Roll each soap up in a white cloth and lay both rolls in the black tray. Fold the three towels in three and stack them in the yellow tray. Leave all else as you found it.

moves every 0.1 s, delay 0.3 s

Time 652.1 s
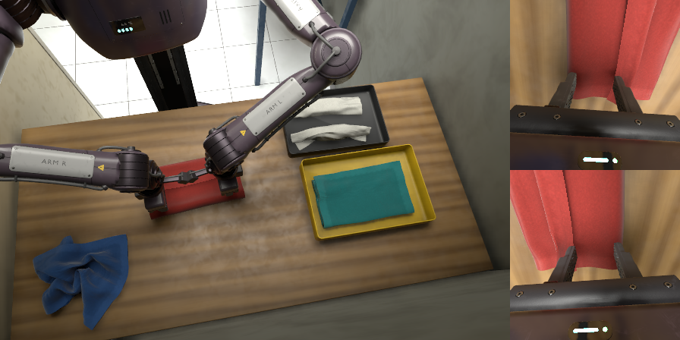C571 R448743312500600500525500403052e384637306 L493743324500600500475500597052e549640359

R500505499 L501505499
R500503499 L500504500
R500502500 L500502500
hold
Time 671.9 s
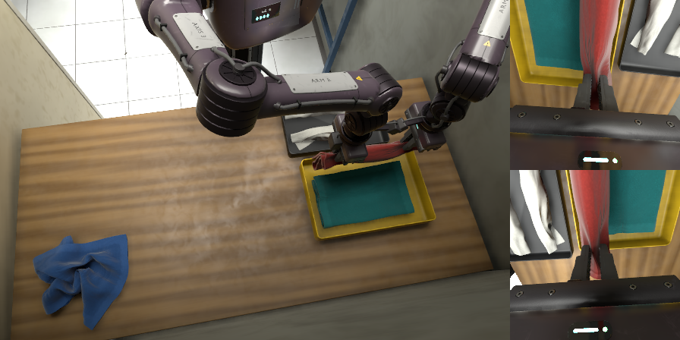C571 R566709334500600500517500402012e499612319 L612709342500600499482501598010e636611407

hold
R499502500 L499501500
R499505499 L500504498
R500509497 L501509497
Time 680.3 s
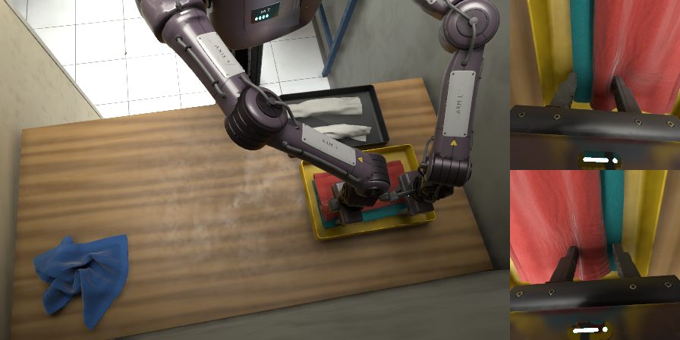C571 R573745304501600501517500402049e510640325 L619745312500600501482499598050e615636376

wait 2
R498499500 L500500500
R498497500 L500498500
R498494500 L500495501
R498491501 L499493502
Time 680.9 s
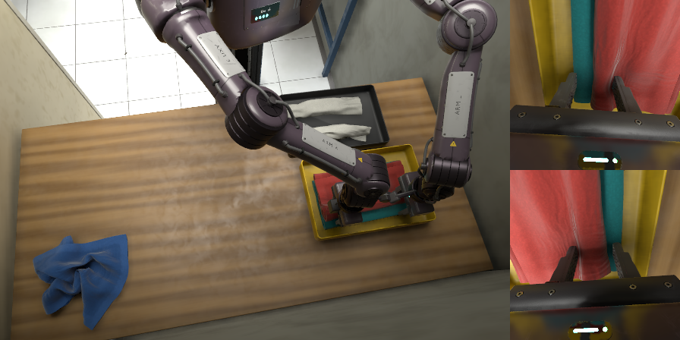C571 R573746304501600501517500402049e510640325 L619745311500600501482499598050e614636375

R498489503 L498491504
R498488504499500501500 L498489506499501500500
R498489505 L498489506
R498491506 L498491506
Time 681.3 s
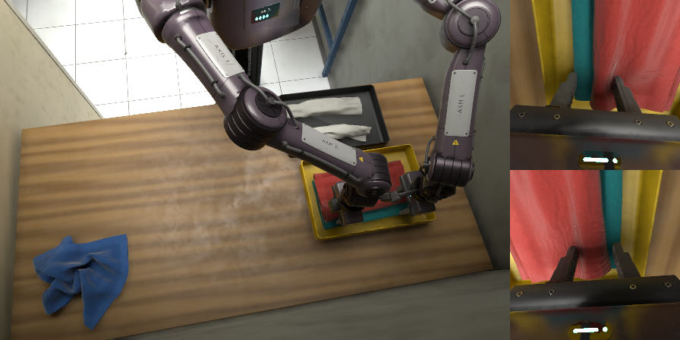C571 R573743304500600500517500401049e509638324 L619743312500600501482499598050e617634377

R498494503 L498494505499500499500
R498496502 L498496504
L498498502500500500500
hold
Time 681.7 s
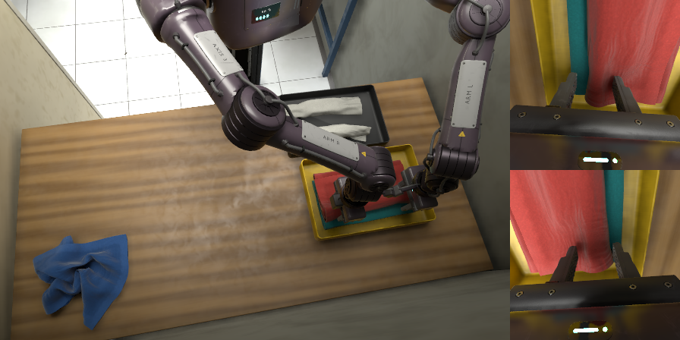C571 R573739306499600499517499402049e508635323 L619739314500600500483500599050e620631380

L499499501
hold
hold
hold
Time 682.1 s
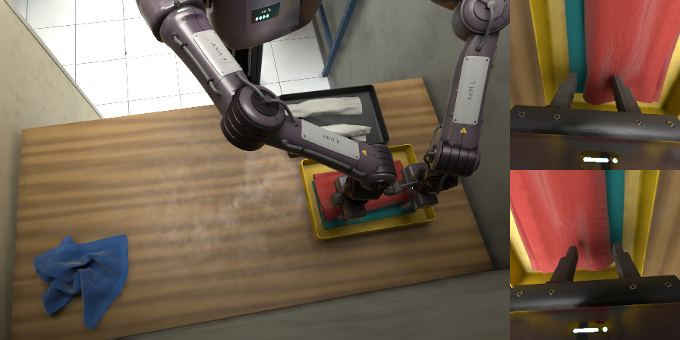C571 R573738306499600499517500401049e508635323 L619739314500600499483501599050e620631380

R497496501500500500494 L498495501500500500494
R497492501 L497491502
R496485500 L496485503
R494480499 L495480504500499500494
R491478497499498499497 L491477504499498500500
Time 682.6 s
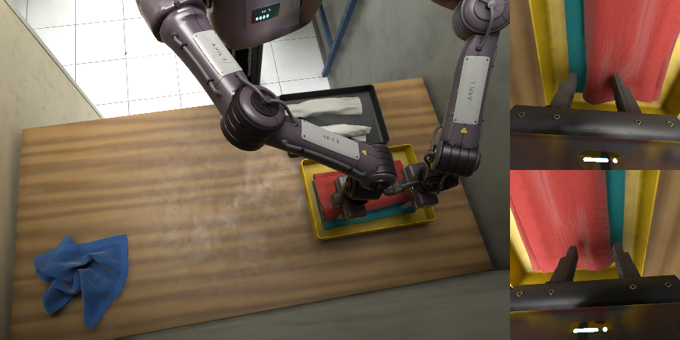C571 R573738306499600500517500402049e508635323 L619738314500600499483501599050e621631380

R489479494499496499500 L486478506499496500500
R486481490498494499500 L481481508499493500500
R485484488497492498500 L477484510498491500500
R484487487497490498500 L474486511497490500500
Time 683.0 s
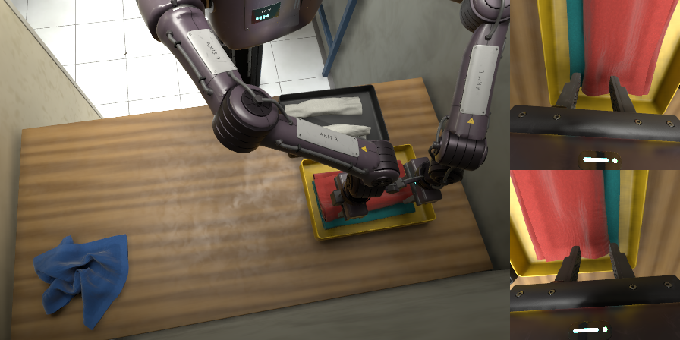C571 R571730305500600499519499402040e504630320 L617730316500600499482501598040e623626383

R483488487497490498500e483486493 L474488511498490500500
R485489487497491499500 L476489510498491500500e501496502
R487490489497492499500 L479490509498492500500
R490493492498494499500 L486493506498494501500
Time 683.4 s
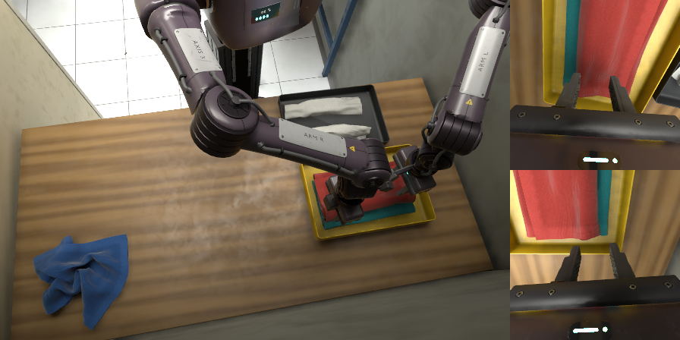C571 R565723300503600495530494405040e495624315 L608723320500600495469505595040e627623388

R493497496499497500500 L491497505500497501500
R497498498499499500500 L495498502500499500500
L498499501
R499499501
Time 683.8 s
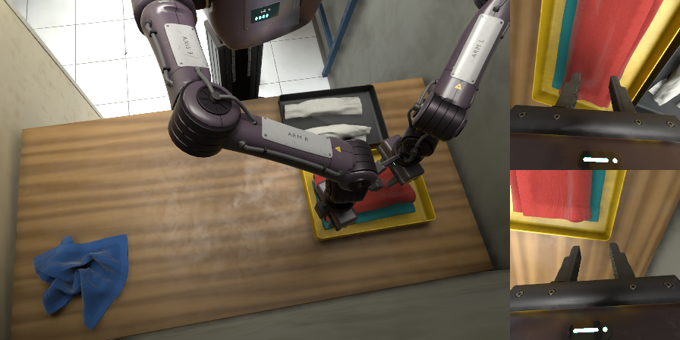C571 R559719295505599491541490410040e489618313 L599719323501600492458507590040e629622390

hold
hold
hold
B500497499
B499490495
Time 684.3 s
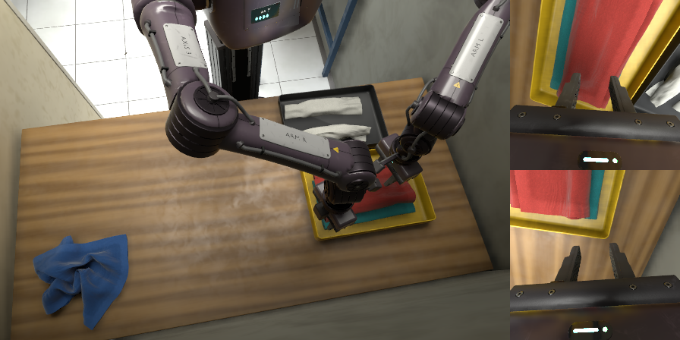C571 R559719295505599491542489410040e489618313 L598719324501600492457507590040e629622391

B498479489
B497468483
B496458479
B495451475
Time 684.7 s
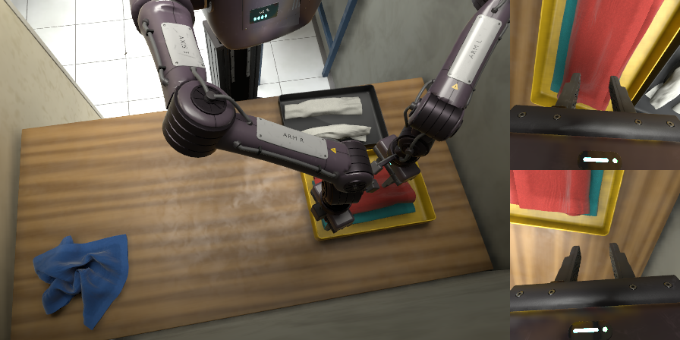C571 R554719293504599490541489409040e482618312 L594719321500600492458507591040e624622387

B494445471
B493441469
B493439468
B493439468
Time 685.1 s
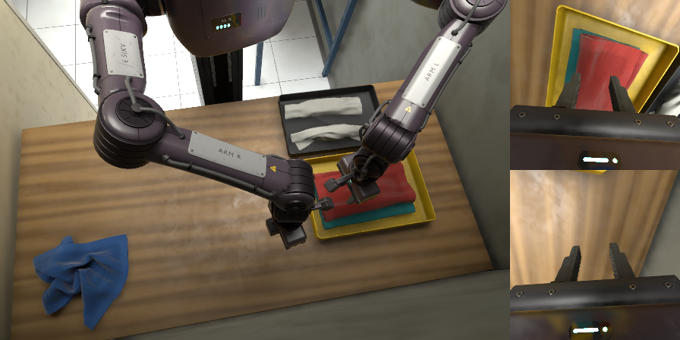C571 R522719282504599490533489406040e453618307 L564719307500600492466507594040e600622371

B494440468
B494443470
B495448473
B495456477
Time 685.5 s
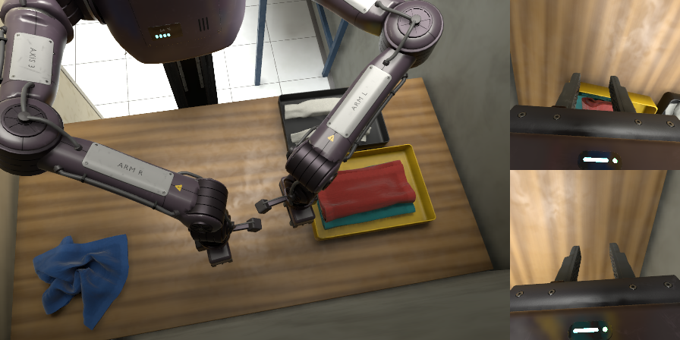C571 R482719273503599490524489404040e416618305 L526719294499600492475507597040e569622354

B496465481
B497475487
B499485492
hold
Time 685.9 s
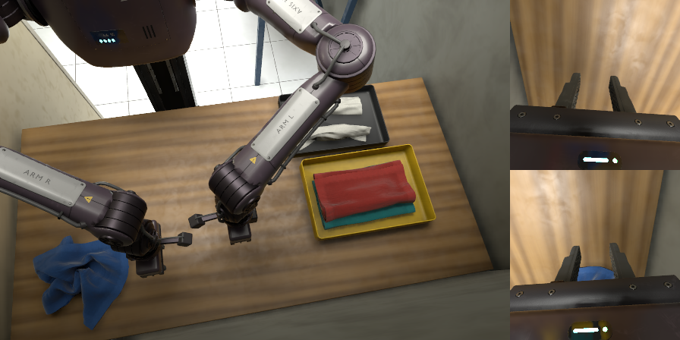C571 R453719269503599490517489402040e393618305 L499719287499600493482507598040e549622345

hold
hold
hold
hold
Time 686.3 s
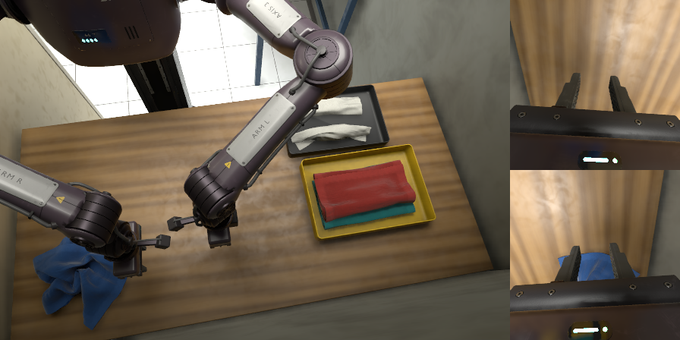C571 R446719268503599490516489402040e384618306 L492719285499600492484507598040e540622341

hold
hold
hold
hold
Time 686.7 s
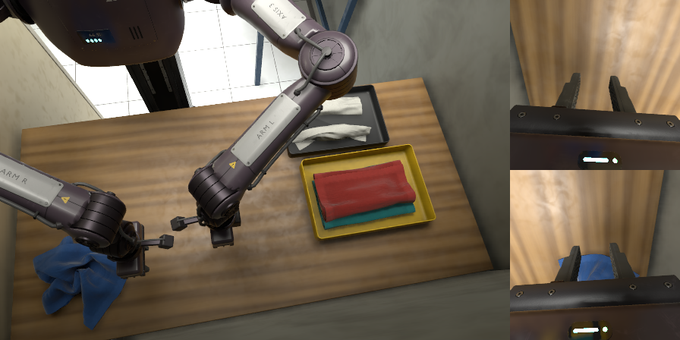C571 R446719269502599489516489402040e383618306 L492719285499600492484507598040e540622341

R497499499499499500500 L495500501500498500500
R494500496499497500500 L488500501499496500500
R489501492499494501500 L479501500499493501500
R484501489498492501500 L470503499499489502500
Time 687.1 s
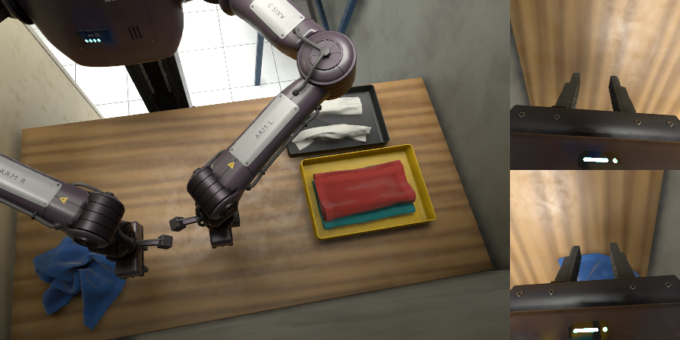C571 R446719268502599489516489402040e383618306 L492719285499600492483507598040e540622341

R481501485497490501500 L463504498499486502500
R480502483496488502500 L458504498498485502500
R479502483496487502500 L456504498498485502500
R479502483496488502500 L457505499499484502500e471509484
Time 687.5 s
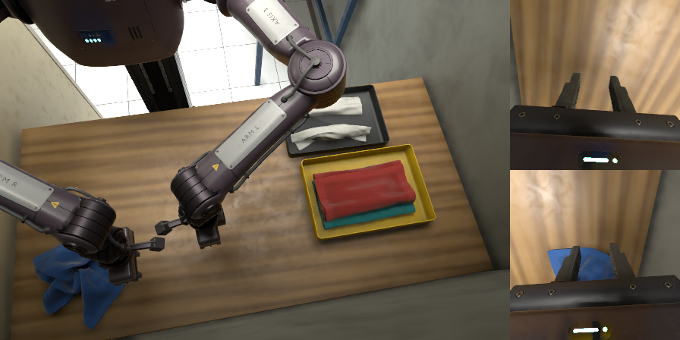C571 R441720264502599487526487404040e381617306 L482720285498600491470508595040e536624338

R479502483496488502500e496498500 L458505499499484502500e469509485
R480501483497488503500e497498500 L459505498498484503500e470511487
R481502482497488503500e496504500 L459506498498484503500e469512490
R480505483497488503500e493510499 L461508499498485503500e468513490
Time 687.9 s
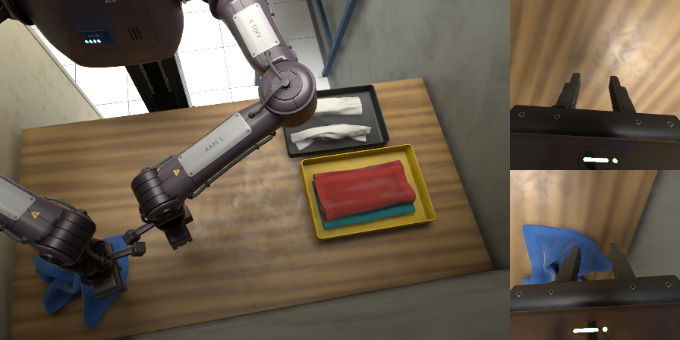C571 R430721255502598481546483413040e376615306 L460723284497599488445508583040e521630330

R480504483497487504500e494512499 L462509499498485503500
R480504483497487504500e496511499 L462509498499484504500
R480505484497488504500e499508499 L462509498499484504500
R481505485497488505500e500510499 L464509499498485503500
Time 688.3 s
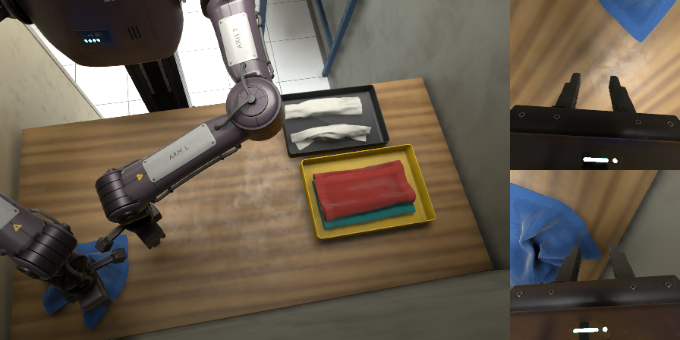C571 R421723247501597478563482425040e372618306 L442727283496599485426508567040e507635326

R484504486498489504500e500512499 L468508499498486503500
R486503488498491503500e501510499 L473507499499488503500
R490502492498493502500e500507500 L481504500499492502500
R494501496499496502500e502507499 L488502501499495502500e488505501
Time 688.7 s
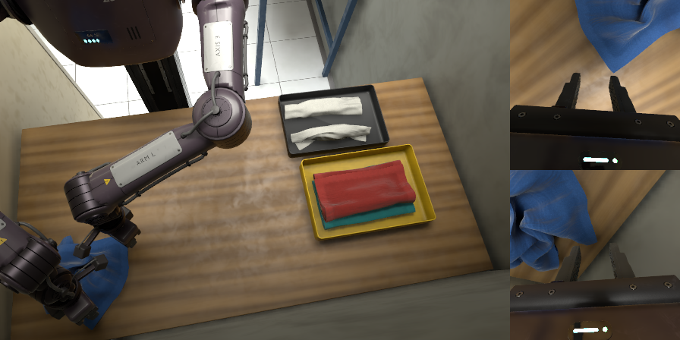C571 R414725240499597474576484437040e370620306 L427731282495598482414505550040e496639325

L496500501
hold
L501501502
hold
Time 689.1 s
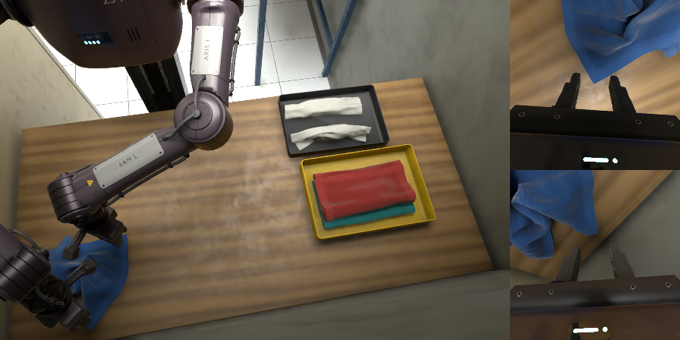C571 R409726236498596473581486444040e369623306 L419732282494598481408502540040e488643325

R500499501
hold
R501499502 L502499502
R502499502
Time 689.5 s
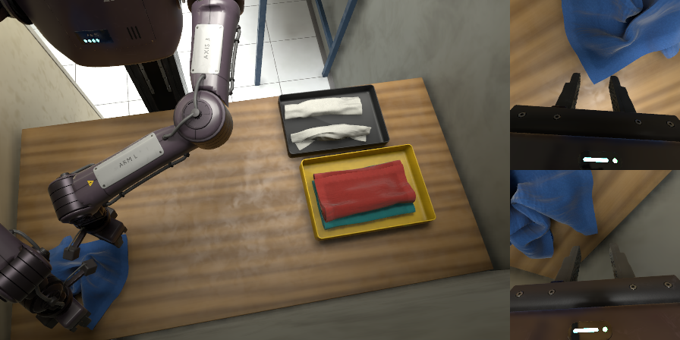C571 R409726236498596473581486444040e369623306 L420733282494598481408502540040e487642325

hold
hold
hold
R500499502500501499497 L501499501500499500500
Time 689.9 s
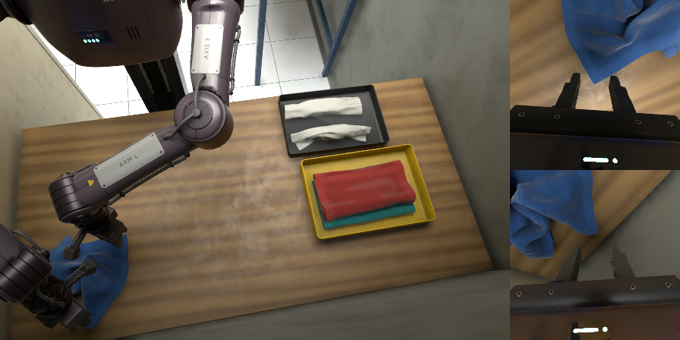C571 R410726236498596473581486444040e369623306 L420733282494598481408502540040e488642325

R500500502500503498500 L501500501500498500500
R501501501499507496500 L500501502499497500500
R501502501499510495500 L500501502499497500500
R501503502500513493500 L500501502500496500500
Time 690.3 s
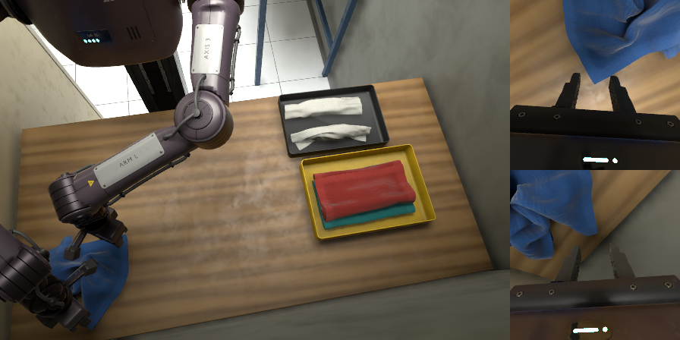C571 R410727236499596473580485443040e369623306 L420733282494598481408502539040e488642325

R501504502500514492500 L500502501500495500500
R501504501500515492500 L500502501499494500500
R501504501501515492500 L500502501499494500500
R502504502501514492500 L500502502499495500500
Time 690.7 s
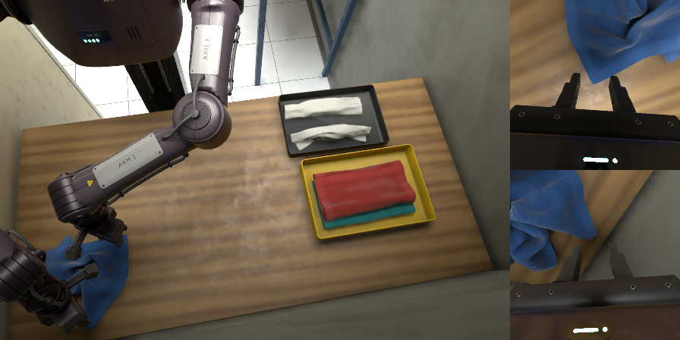C571 R410729236504596472566477428037e365626307 L419734282496598480405503533040e486644326

R501503501501515491500 L501502502499495500500
R501504502501515491500 L500502501499495501500
R501504501501514492500 L500502501499494501500
R502504501502514492500 L500502501499494500500
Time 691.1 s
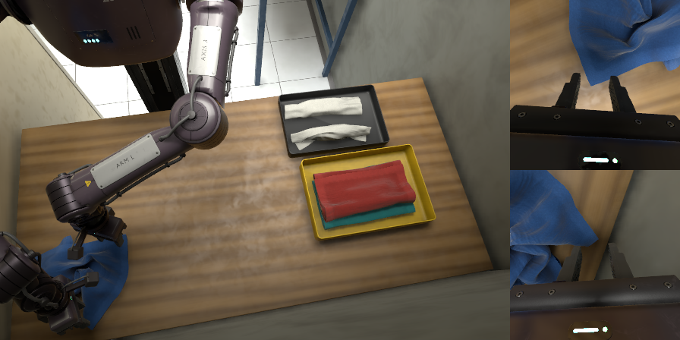C571 R410731236510595472544471415037e361630308 L419735282498598478403503524040e485645326

R501503501502515492500 L500502501499495500500
R500505502503515492500 L500503501500495500500
R501506502503514492500 L500504501500495501500
R501507501504514493500 L500505501499495501500
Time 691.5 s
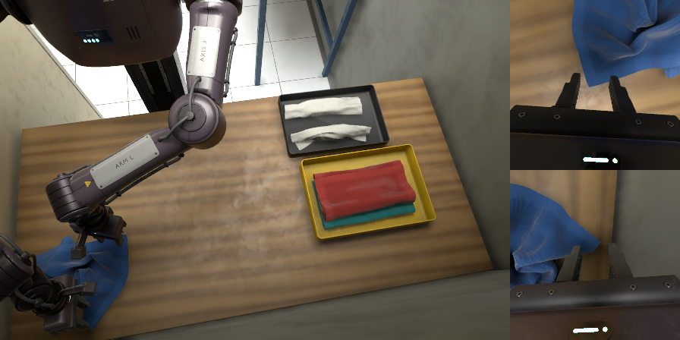C571 R410733236515595471519469407037e357634309 L419737282499597477401503516040e484646327

R501508501505514493500 L501506500499495500500
R501508500506514493500e508509500 L500507500499495500500
R500508500506515493500e509508498 L499507501499495501500
R500508501506515494500 L499507501499495501500
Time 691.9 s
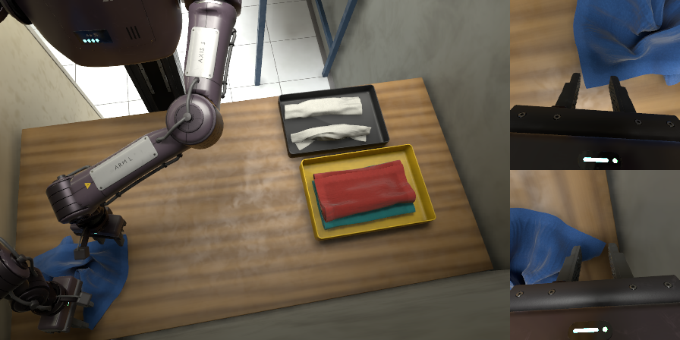C571 R411736236520594473498473404037e356637310 L418739281500597476400502509040e483648327

R501509502507514494500 L500507500499495500500
R501509500507514494500 L500507500499495500500
R500509500506514494500 L500507501499495501500
R500507501506513495500 L500506500499496501500
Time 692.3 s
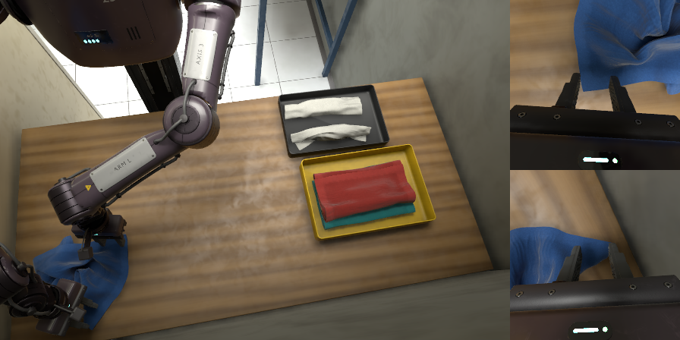C571 R410741236524594478471485406037e359642310 L418743281502597475400502500040e480651328

R500506502505511496500 L500504500499496501500
R501503501503507497500 L501503501
R501502502502504498500 L501502502500499500500e495506503
R501500501501502499500 Le496506503
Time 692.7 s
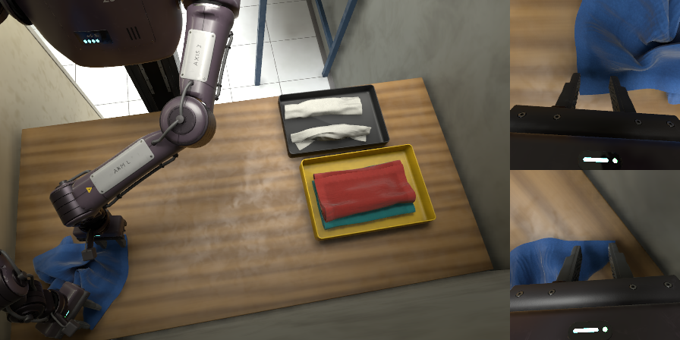C571 R410745235528594481452497413037e362646310 L417746280502597474400500493040e479653329

hold
L502499501
hold
hold
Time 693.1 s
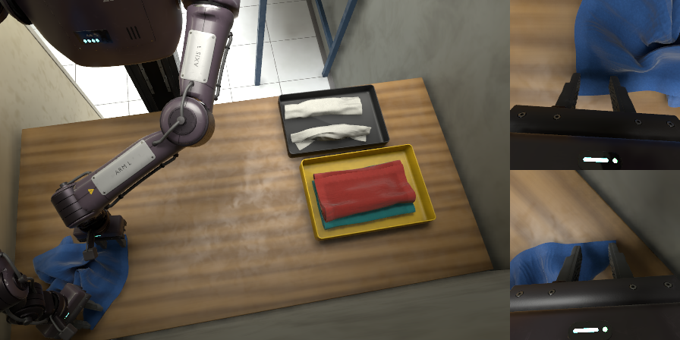C571 R410746235529594482448500414037e363647310 L417747280503597474400501492040e479655330

hold
R500498502
R501498503
hold
R500498502
hold
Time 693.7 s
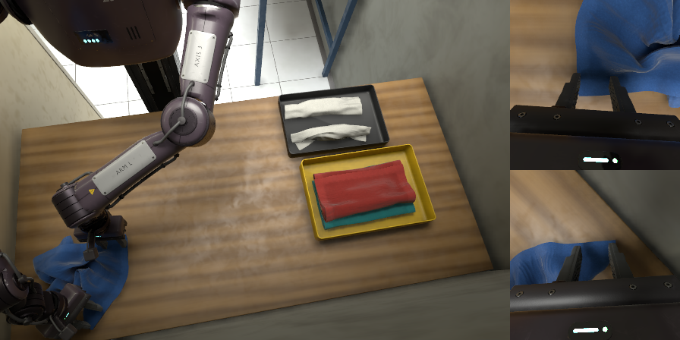C571 R410746235529594482448500414037e363647310 L417747280502597474400500492040e479655330

hold
R502500502 L500500501
R502502502 L500501501
R502505502500501500500 L500503501
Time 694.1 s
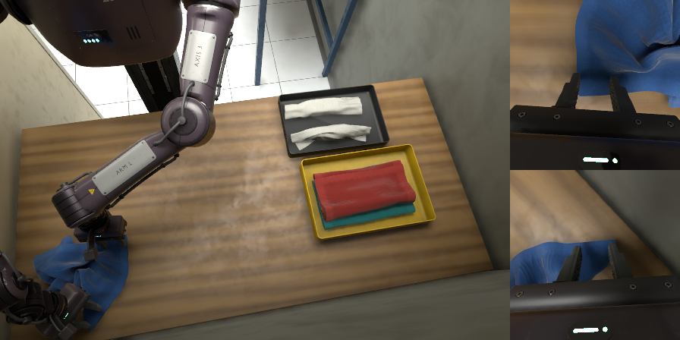C571 R410745235529594482448500414037e362647310 L417747280502597474400500492040e479655330

R502506502 L500504500
R503507502 L499505501
R502506502 L500505501
R501504503 L500503501
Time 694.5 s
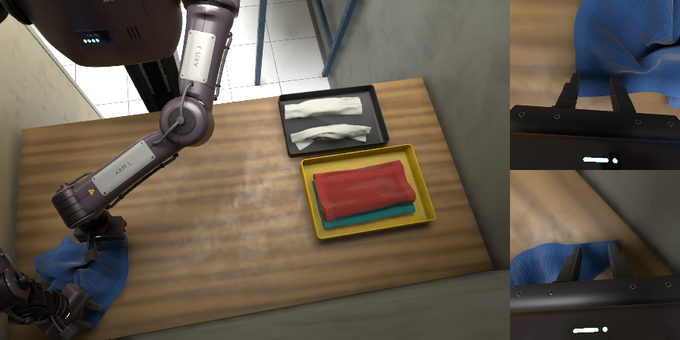C571 R411747235529594482448500415037e364649310 L417748280503597474400501492040e477655331

R500501502 L501501501
L501500502
L501499502500499501500
R501499502 L501499501500499501497
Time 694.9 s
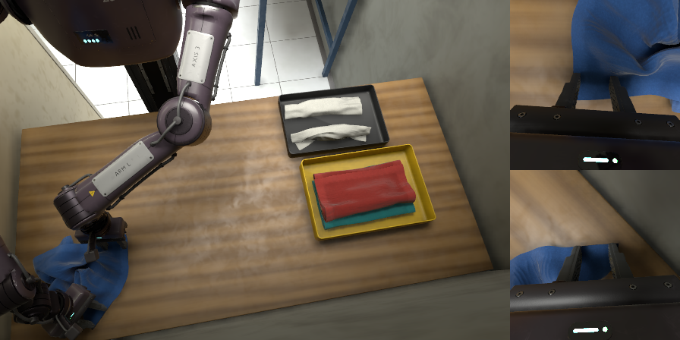C571 R411750235529594482448500415037e366650310 L416750280502597474400500492040e476656331

L501499501500500500496
L501499502500500500508
hold
L501499501
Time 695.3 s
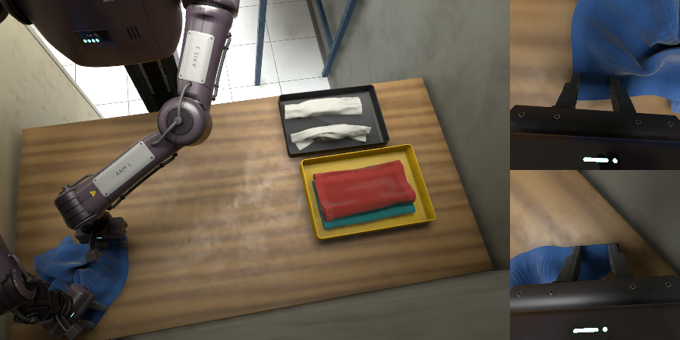C571 R411750235529594482448500415037e366650310 L417750280502597474400500491040e477656331

hold
hold
hold
hold
